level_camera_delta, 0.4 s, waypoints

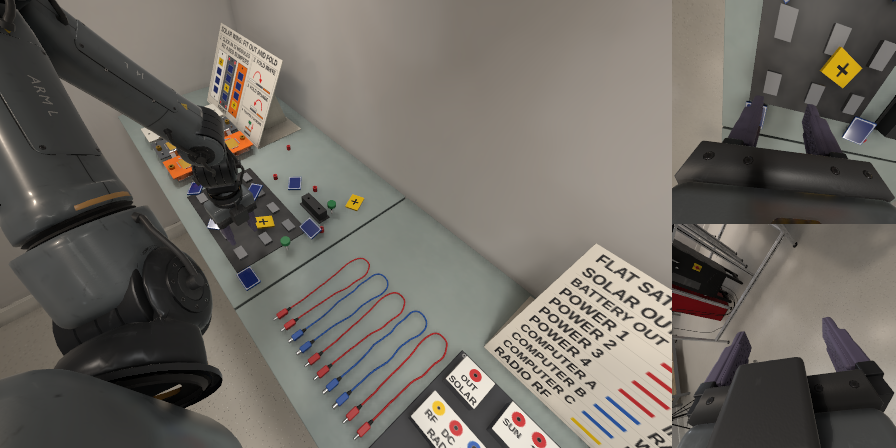R -465 513 -502, -68 59 -44, -13 49 86, 94. L -233 591 442, -1 100 1, 73 0 68, 51. Base. Head 72 52. Camera 1463, 0 78 62, 100 0 0

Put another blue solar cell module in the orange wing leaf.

R500500500 L500500501500500500500 B446447461
